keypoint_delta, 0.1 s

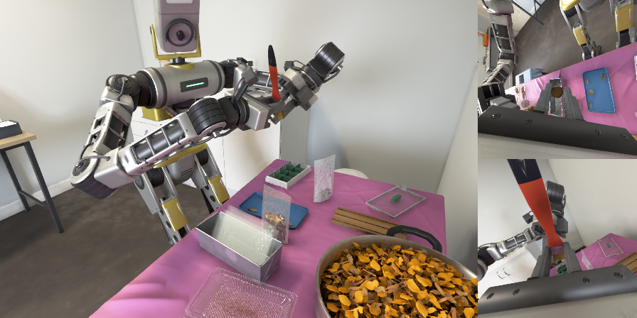R 81 163 664, 71 7 70, 67 25 -70, 25. L 85 215 732, -71 69 -13, 61 70 37, 23. Base. Camera 520, -1 42 91, 100 4 0

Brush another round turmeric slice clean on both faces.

R508514517506503493493498506 L500500500498497499503503502 B500500500
